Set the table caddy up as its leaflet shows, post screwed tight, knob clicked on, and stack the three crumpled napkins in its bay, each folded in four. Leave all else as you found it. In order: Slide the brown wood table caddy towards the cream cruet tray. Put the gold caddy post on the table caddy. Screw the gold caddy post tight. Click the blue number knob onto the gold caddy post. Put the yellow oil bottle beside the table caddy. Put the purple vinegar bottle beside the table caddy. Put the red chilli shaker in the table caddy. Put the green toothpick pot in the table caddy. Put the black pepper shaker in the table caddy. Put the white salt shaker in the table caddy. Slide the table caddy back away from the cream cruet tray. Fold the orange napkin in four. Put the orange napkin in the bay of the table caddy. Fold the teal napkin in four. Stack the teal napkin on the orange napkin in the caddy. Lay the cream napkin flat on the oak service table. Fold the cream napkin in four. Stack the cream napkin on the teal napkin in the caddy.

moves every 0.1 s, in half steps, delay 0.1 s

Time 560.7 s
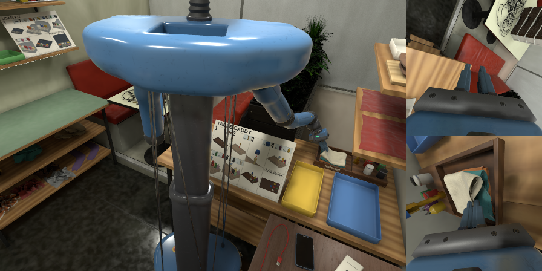C534 R690717531553579471430561538003e602642500 L450657582508579561510439578020e448665487

hold
R500500500
hold
hold
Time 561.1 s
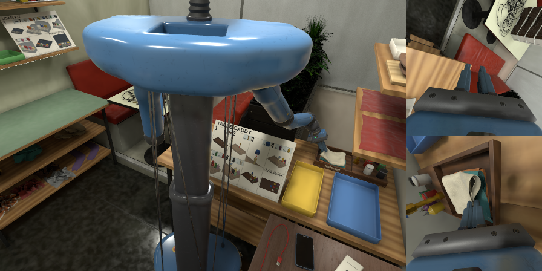C534 R689718531554579470431561538003e601642500 L450657582508579561510439578020e448665487

R501502498500500500511
R501504498
R501500498
R503496499
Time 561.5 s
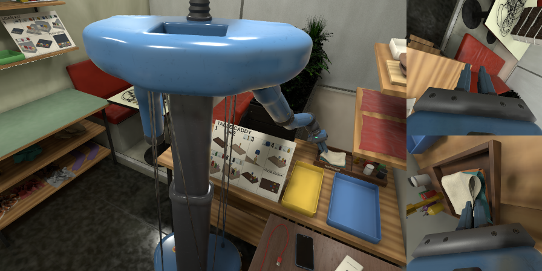C534 R689718531554579470431561538014e602641500 L450657582508579561510439578020e448665487

R500492500
R494488504
R489484509
R487478513501500503504
